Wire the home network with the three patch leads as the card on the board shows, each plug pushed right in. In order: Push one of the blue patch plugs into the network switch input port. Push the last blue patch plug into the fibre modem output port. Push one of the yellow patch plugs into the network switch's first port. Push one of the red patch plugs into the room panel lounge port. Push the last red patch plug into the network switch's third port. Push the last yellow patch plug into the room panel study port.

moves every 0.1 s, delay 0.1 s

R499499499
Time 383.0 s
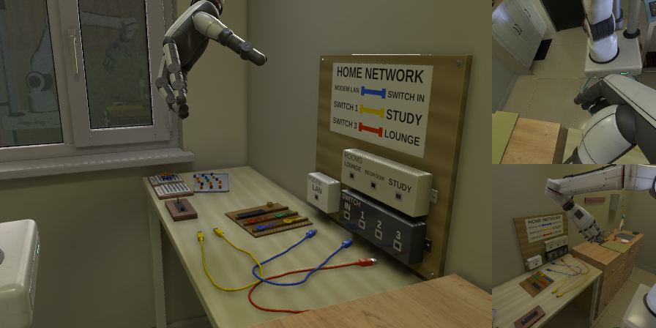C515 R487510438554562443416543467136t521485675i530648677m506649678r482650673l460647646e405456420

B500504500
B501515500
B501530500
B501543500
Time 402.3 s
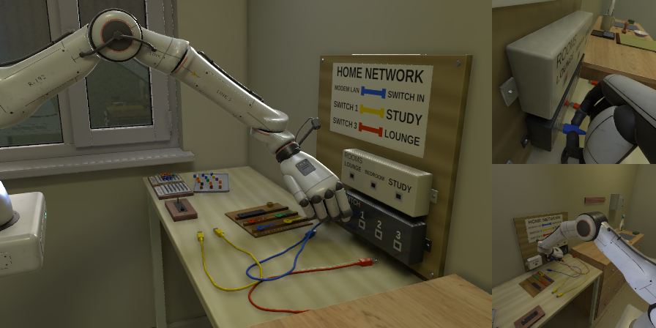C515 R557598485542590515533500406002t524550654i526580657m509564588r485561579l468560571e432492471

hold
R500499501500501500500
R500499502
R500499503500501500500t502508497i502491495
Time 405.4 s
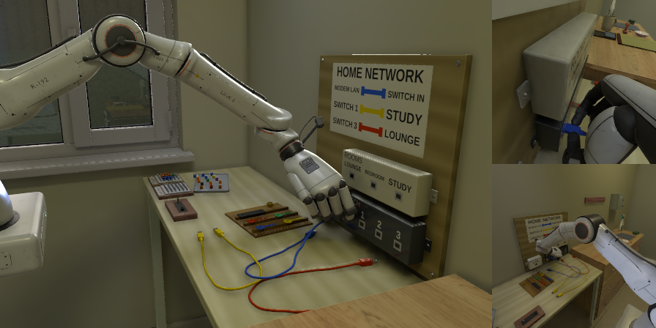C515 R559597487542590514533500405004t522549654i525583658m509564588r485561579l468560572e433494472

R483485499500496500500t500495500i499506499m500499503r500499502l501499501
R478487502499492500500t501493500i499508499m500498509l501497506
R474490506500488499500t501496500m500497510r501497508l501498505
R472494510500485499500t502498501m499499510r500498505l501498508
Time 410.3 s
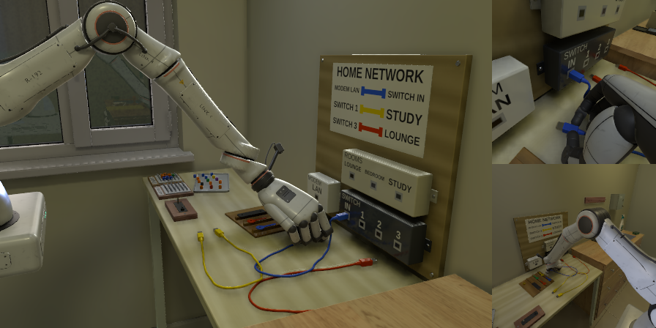C515 R544615497535589529565499424000t524550654i526581657m509562593r486558584l470558576e429488471

R499486502t502517492l500501497
R497485509500501500500m500502498r499502498l500501498
R495486518501502500500i504483490
R493482526500504499500m500501499r499502499
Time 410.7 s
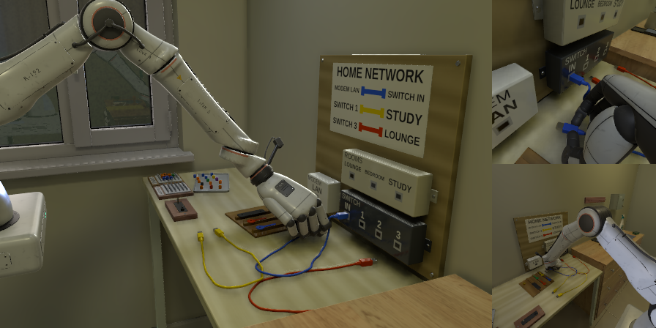C515 R543612499535589530564500423001t524550654i526581657m509563590r486559580l469559572e428486471

R491480530499507499500r500502499
R492479532499510499500
R493481526498513500500
R495485520498515501500
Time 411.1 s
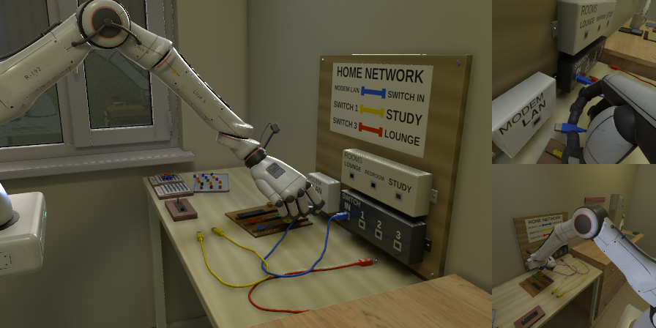C515 R540604511540588525554500416000t524551654i533580657m509564589r486561579l469559572e424485477

R496487515499514501500
R497489511499512501500
R498492506499508501500
R498496502500504501500
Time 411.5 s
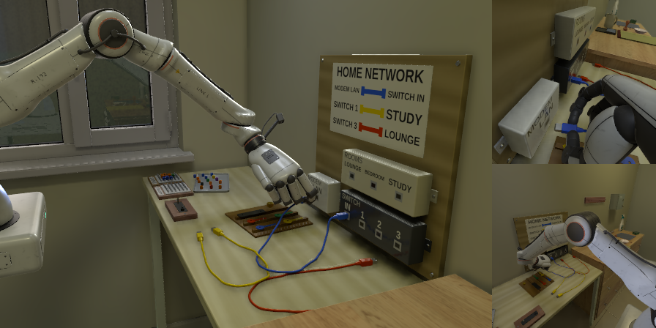C515 R538599517542589515536499407000t524551654i533580657m509564589r486561579l469559572e423490485

R499498500
hold
hold
hold
R502499499500502500500
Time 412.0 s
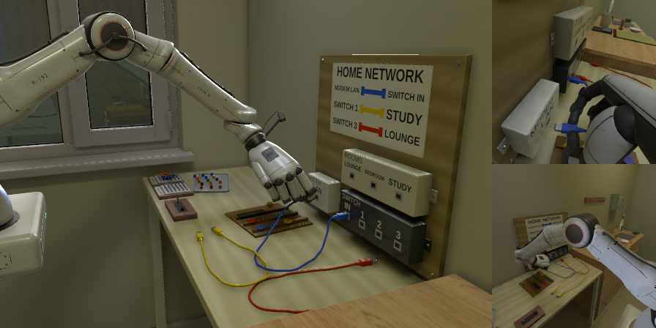C515 R538598517542590514534499406000t524551654i533580657m509564589r486561579l469559572e423491486

R504499499500504500500
R504499500500505500500
R504499500500505500500
R504499501
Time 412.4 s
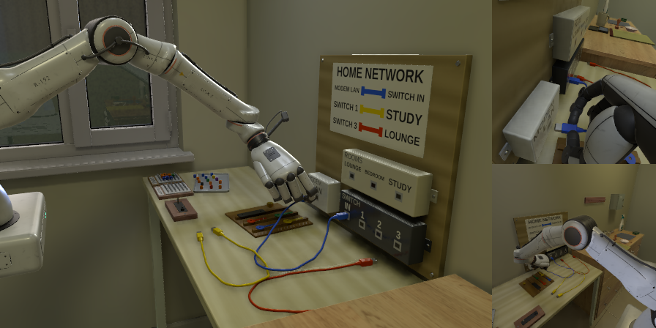C515 R539598517543590512529499404000t524551654i533580657m509564589r486561579l469559572e424494487

R504500501
R504499501
R504498500
R503499500
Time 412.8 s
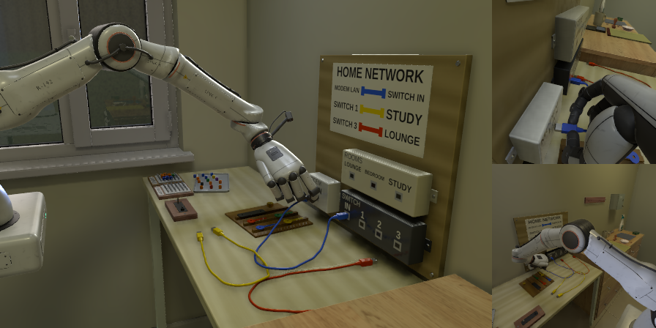C515 R542598518543590511527499404000t524551654i533580657m509564589r486561579l469559572e426497488

R504499501
hold
hold
hold
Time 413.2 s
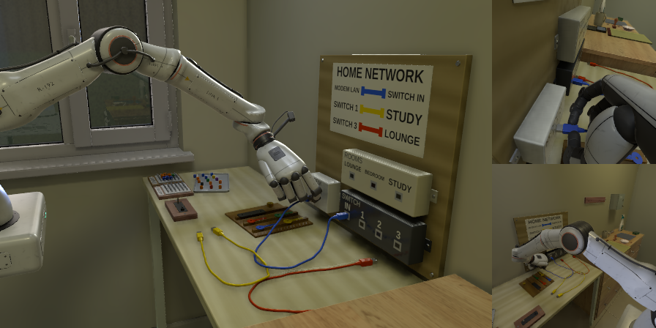C515 R543598518543590511527499404000t522551654i533580657m509564589r486561579l469559572e427499488

hold
R500498502
R500499503
R501499504
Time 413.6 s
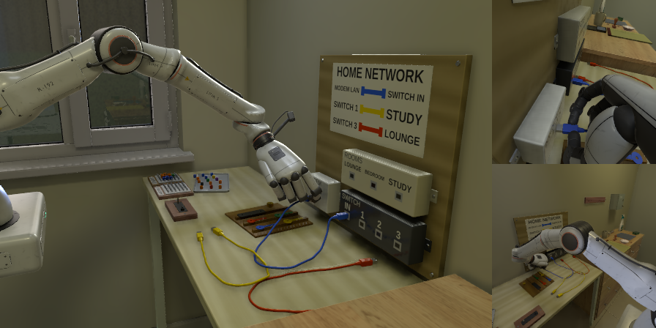C515 R543598519543590511527499404000t522551654i533580657m509564589r486561579l469559572e427499488

R502499504500500499500
R503498504
R503498504500500500500
R505499505
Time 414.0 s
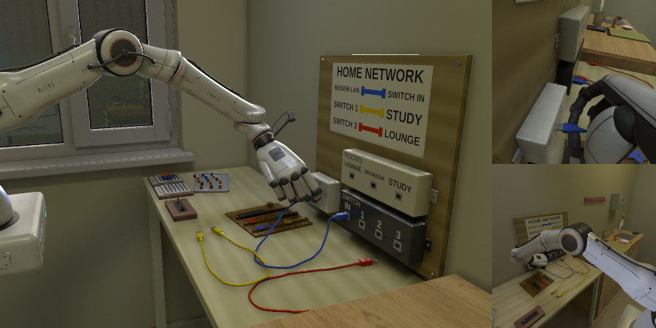C515 R543598519544589511526499403000t522551654i532580657m509564589r486561579l469559572e427500488

R506499505500500500500
R506498505
R506498504
R506498504t505516493
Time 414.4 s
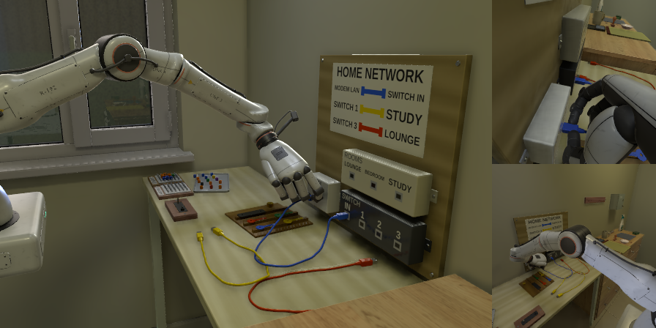C515 R545599520543590511524500403000t523551654i532580657m509564589r486561579l469559572e428503489

R508498505t504516493
hold
hold
hold
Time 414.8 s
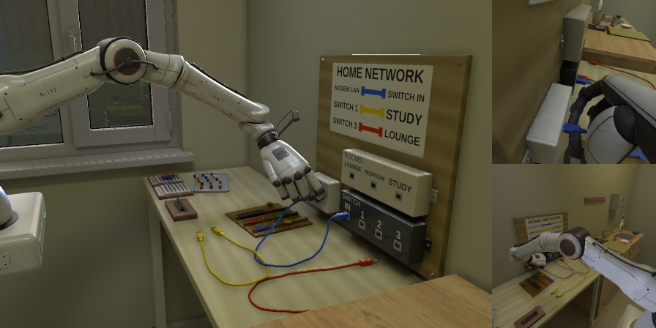C515 R546599521543589511524500403000t521552653i532580656m509564589r486561579l469559572e428504489

R503498503
R501498502499497500500
R499498501
R498498501499497500500
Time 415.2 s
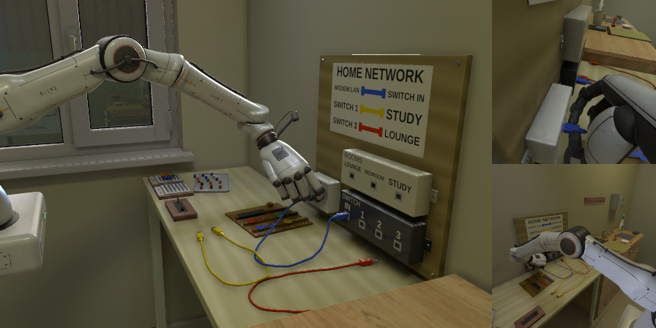C515 R545599521544589511525500403000t522552653i532580657m509564589r486561579l469559572e428503489

hold
hold
hold
Rt502508496i497491495
R499497501t499500500i500499500
